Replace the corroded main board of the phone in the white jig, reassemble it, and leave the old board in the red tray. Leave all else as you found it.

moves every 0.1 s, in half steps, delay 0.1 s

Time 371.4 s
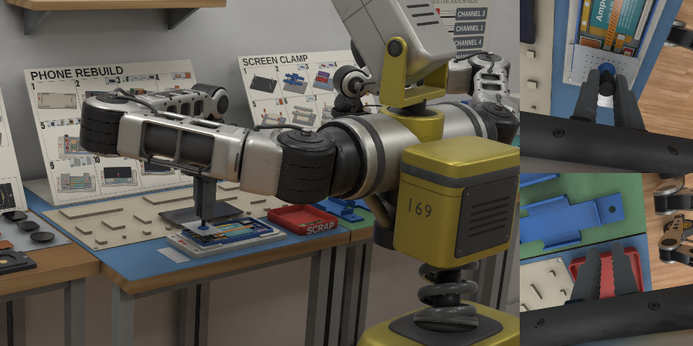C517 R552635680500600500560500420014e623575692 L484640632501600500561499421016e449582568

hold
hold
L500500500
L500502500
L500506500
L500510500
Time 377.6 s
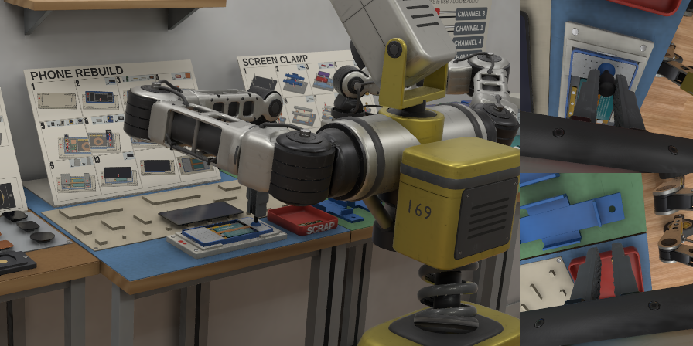C517 R552635680500600500560500420014e623576692 L508643651500600501561500420016e462582594

L498518504483500488500
L496520505477500483500
L495520506474500479500
L496522505479500483500
hold
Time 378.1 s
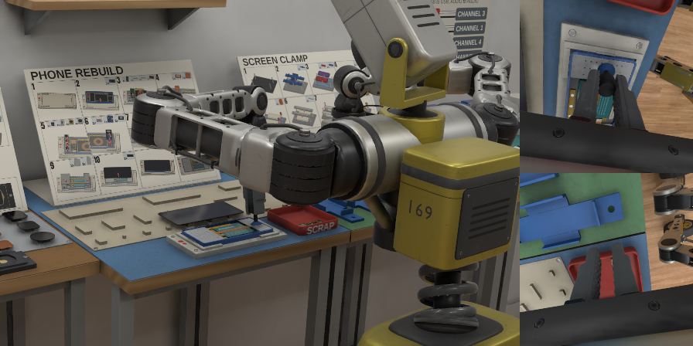C517 R552635680500600500560500420014e623576692 L507643652513598483559479422017e464586597

L498512501
L498496501
L498488501
L500488500
hold
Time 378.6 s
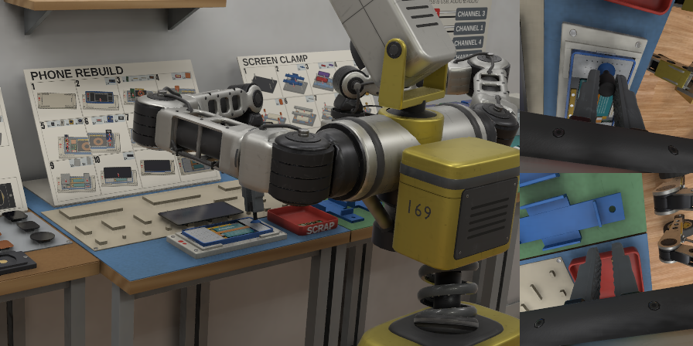C517 R552635680500600500560500420014e623576692 L507641652515597482559476423017e465586598

hold
hold
L487488510501500502500
L471476522504500505500
L449480542512500509500
L429492559518500514500e504484502
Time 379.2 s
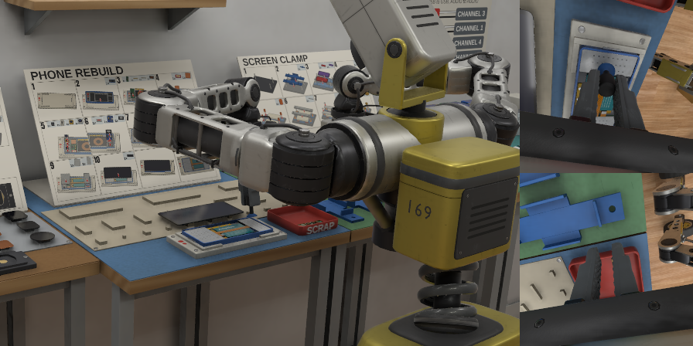C517 R552635680500600500560500420014e623576692 L504638654514598483559478422017e465585599

L418500568519500515500e509486508
L420504566519500515500
L441516551516498511500
L465528530509500505500
L484520512505500504500
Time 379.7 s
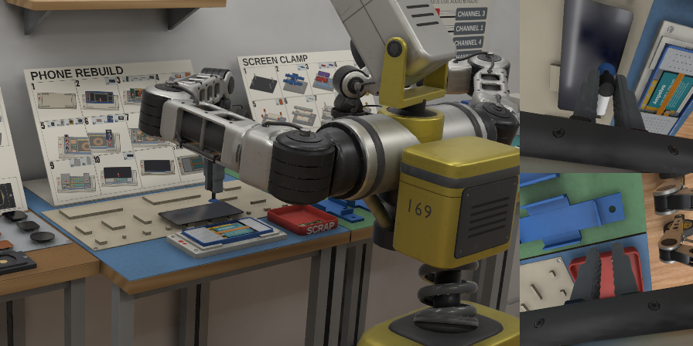C517 R552635680500600500560500420014e623575692 L485639670502600499561497421017e468583601

L495508504
hold
hold
L502510499
L502520499
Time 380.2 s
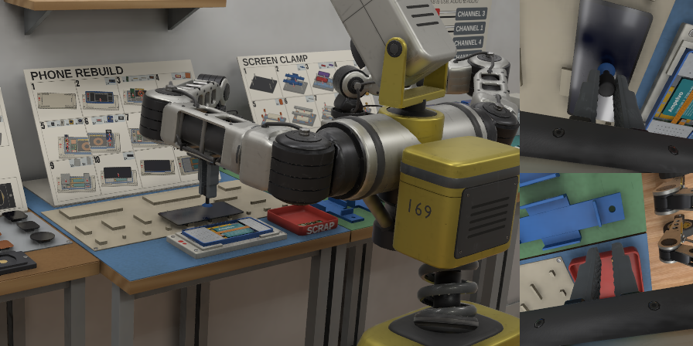C517 R552635680500600500560500420014e623575692 L483642672501600501561500421017e468585601

L500526500
L500522500
L500504500
L503490498499500498500
L509466485
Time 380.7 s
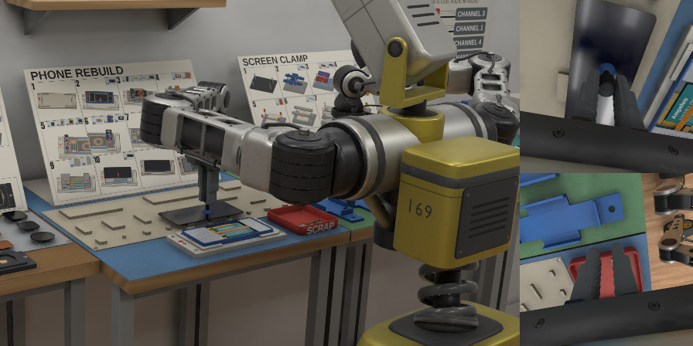C517 R552635680500600500560500420014e623575692 L483645672501600501561500421016e468587601

L517450467e481464475
L531464438e467470457
L543486414e460488448
L548498405e462492444
L547504406497502500500
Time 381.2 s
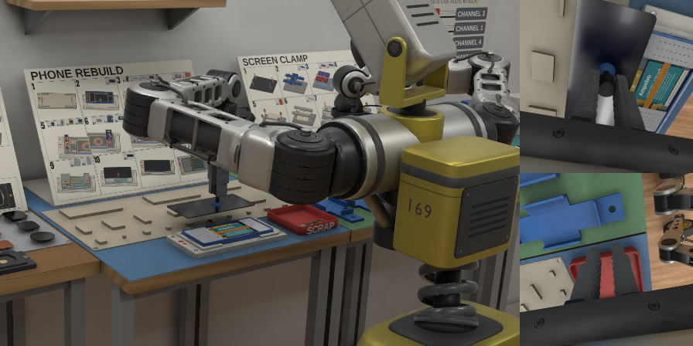C517 R552635680500600500560500420014e623575692 L489637659501600501561500421016e461581592

L536514429497502500500
L522522456
L511518479
L505506494
hold
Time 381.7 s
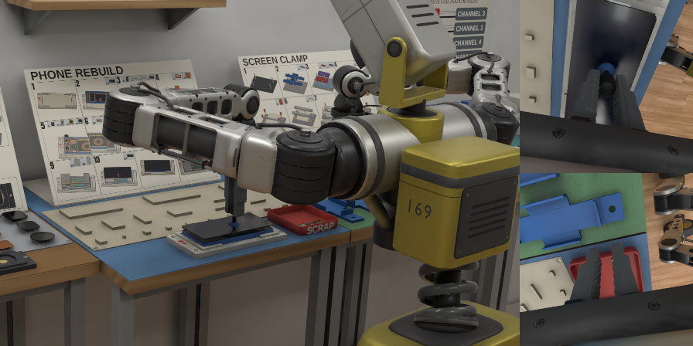C517 R552635680500600500560500420014e623575692 L497641643501600500560500420016e455582584

hold
L498504501
L498508501502500499500
L497512500
L499514498499500498500
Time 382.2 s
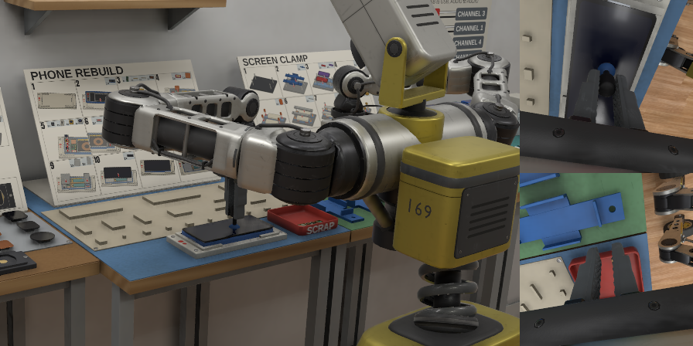C517 R552635680500600500560500420014e623575692 L497642643501600501561500420016e455583583

L498518501490500493500
L495522504478500484500
L496524505474500479500
L495526504475500481500
L497526502484500489500
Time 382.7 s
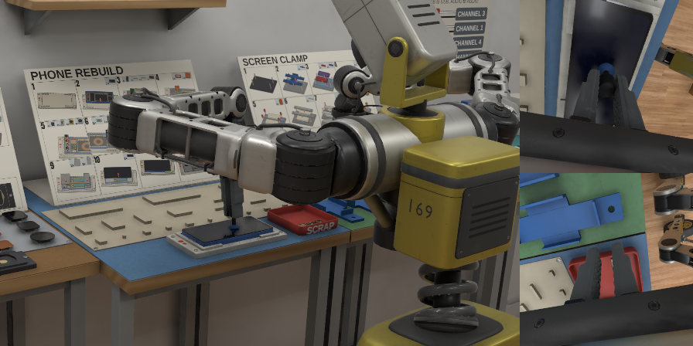C517 R552635680500600500560500420014e623575692 L497642643513598487559482422017e457585586

L498522501495500496500
L497506500
L499490498
L499486498
L500490500
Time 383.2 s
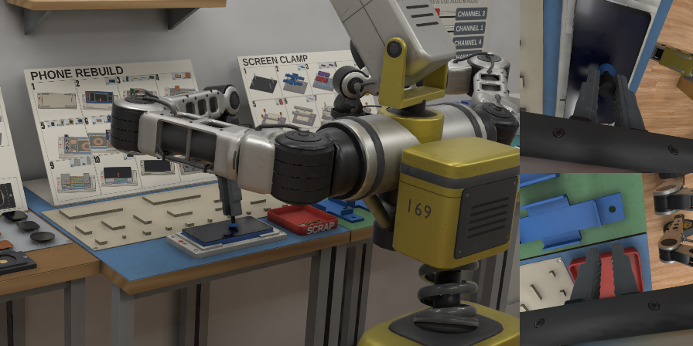C517 R552635680500600500560500420014e623576692 L496641644516597482559476423016e457586588

hold
hold
L490492490
L477484477501500502500e485482471
L460486460506500505500
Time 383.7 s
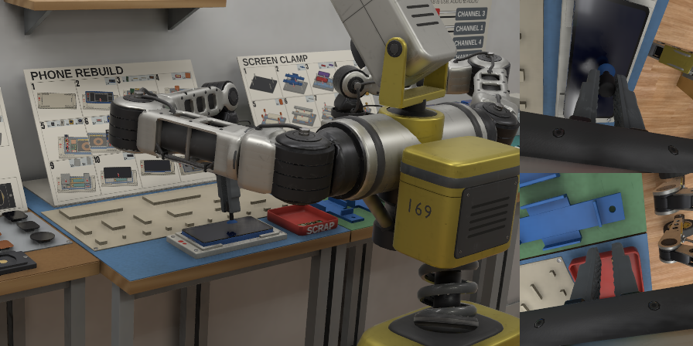C517 R552635680500600500560500420014e623575692 L495639642516597482559476423016e457585587

L445492449510500507500
L437496440512500509500
L434500437510500510500
L433500436512500509500
L434502437512500509500e486498403
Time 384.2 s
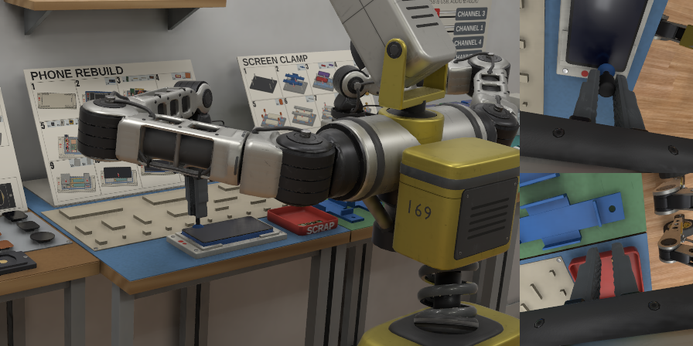C517 R552635680500600500560500420014e623576692 L479638627508599493560489421017e449583566

L438512442510500510500
L447522450509500508500
L467534467506500505500
L487538487
L497526500
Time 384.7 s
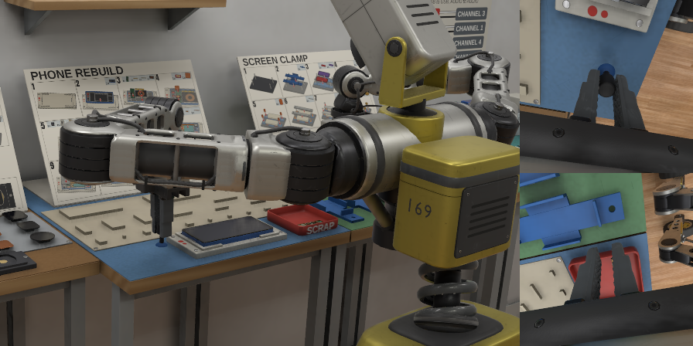C517 R552635680500600500560500420014e623575692 L465643614502600502561500420016e447585544

hold
L500500500
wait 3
L500508500
L500516500
L500516500
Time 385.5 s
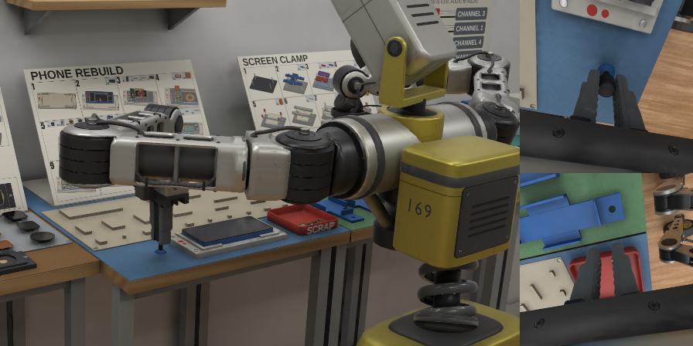C517 R552635680500600500560500420014e623575692 L465646614502600501561500420016e447587544

L500510500500500500529
L500506500
hold
hold
hold
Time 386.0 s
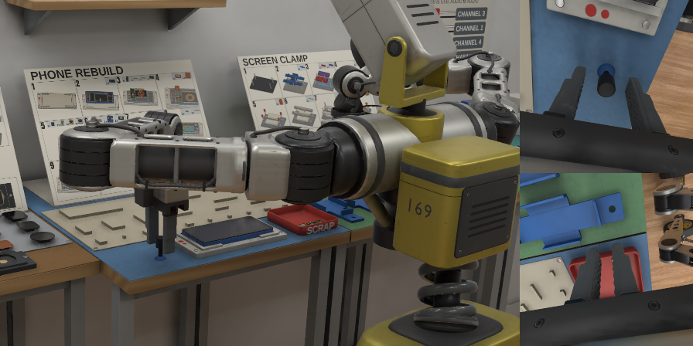C517 R552635680500600500560500420014e623575692 L465649614502600501561500420045e447588544

hold
R500500500500500500540 L500476500500500500514
R500500500500500500540 L499452498500500500534
R500500500500500500535 L500434490
L498424481
L496424472498500501500e505470474
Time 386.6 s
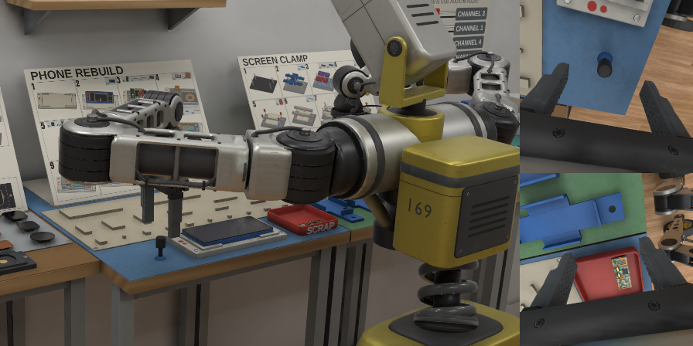C517 R552635680500600500560500420070e623575692 L465637613502600502561500421079e447585542

L496434465497502502500
L495450471
L497466480498500501500
L499484488
hold
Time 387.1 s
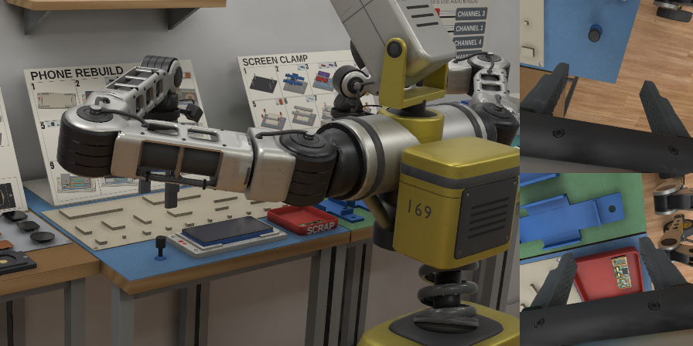C517 R552635680500600500560500420070e623576692 L464623606500600500560500420079e448580536

L500500500
hold
hold
hold
hold
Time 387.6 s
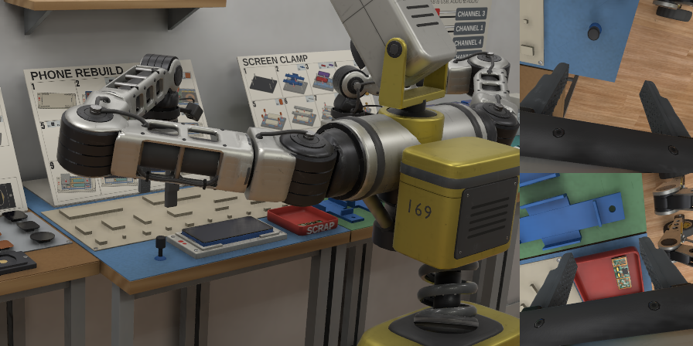C517 R552635680500600500560500420070e623576692 L464623605500600500560500420079e448579536

hold
hold
hold
hold
hold
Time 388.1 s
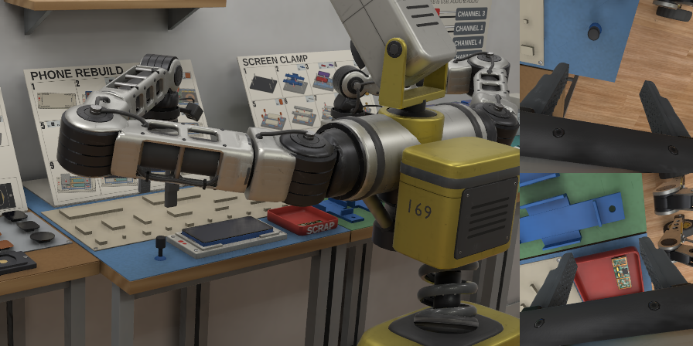C517 R552635680500600500560500420070e623576692 L464623605500600500560500420079e448579536

done
